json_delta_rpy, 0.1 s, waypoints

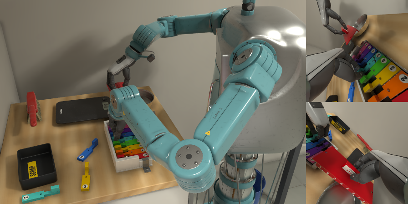R 484 -38 105, 0 0 -100, 91 41 0, 8, tips 15 34 125, 24 57 125, 7 57 126. L 455 175 44, 16 7 -98, -40 92 0, 1, tips 16 -35 124, 16 -58 125, 6 -44 72. Base. Camera 233 975 641, 10 -86 -49, -99 -12 0

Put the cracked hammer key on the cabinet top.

{"right": {"position": {"x": -0.3, "y": 0.4, "z": 0.6}, "rotation": {"roll": 0.2, "pitch": 0.1, "yaw": -0.3}, "grip": 0.00, "thumb": {"thumb_x": 1.0, "thumb_y": 7.0, "thumb_z": -2.0}, "index": {"index_x": -0.4, "index_y": -2.4, "index_z": -0.8}, "middle": {"middle_x": -0.5, "middle_y": -4.0, "middle_z": -1.9}}, "left": {"position": {"x": -0.1, "y": -0.2, "z": 36.5}, "rotation": {"roll": -0.1, "pitch": 0.2, "yaw": 0.5}, "grip": 0.00, "thumb": {"thumb_x": 0.7, "thumb_y": -3.3, "thumb_z": -0.9}, "index": {"index_x": 0.6, "index_y": 3.7, "index_z": -1.1}, "middle": {"middle_x": 0.0, "middle_y": 0.0, "middle_z": -4.1}}, "base": {"forward": 0.2, "left": 0.0, "turn_left": 0.0}}
